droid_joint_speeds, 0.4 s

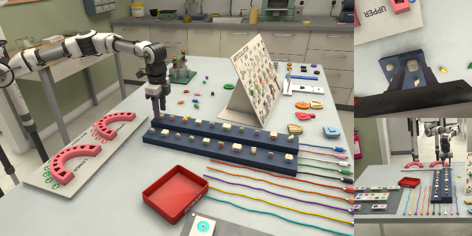R joints -34 101 95 69 -101 -90 -19, 869 -5 83, -1 1 -100, 27 96 1, 42. Torso joints 620. Base. Camera 1058 -791 531, -13 85 -52, 99 13 -5

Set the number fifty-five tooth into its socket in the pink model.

[0.00, -0.05, 0.01, 0.01, 0.04, 0.03, -0.01, 0.61, 0.000, 0.000, 0.000, 0.000]
